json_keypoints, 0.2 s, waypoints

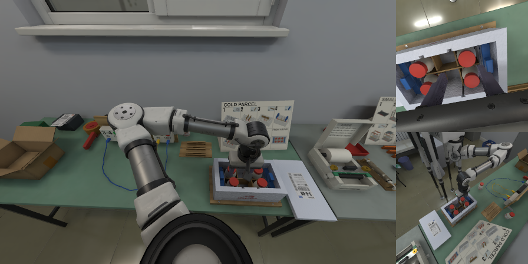R 519 -180 163, 0 -1 -100, 7 100 -1, 58. Base. Camera 252 -2 662, 72 -2 -70, -3 -100 0
{"arm": {"points": [518.6, -178.2, 283.0, 516.2, -218.4, 163.4, 521.5, -140.7, 162.6]}, "base": [0.0, 0.0, 0.000]}

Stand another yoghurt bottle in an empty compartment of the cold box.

{"arm": {"points": [523.8, -124.0, 282.9, 520.9, -163.9, 163.3, 526.2, -86.2, 162.6]}, "base": [-0.2, 0.1, 0.000]}
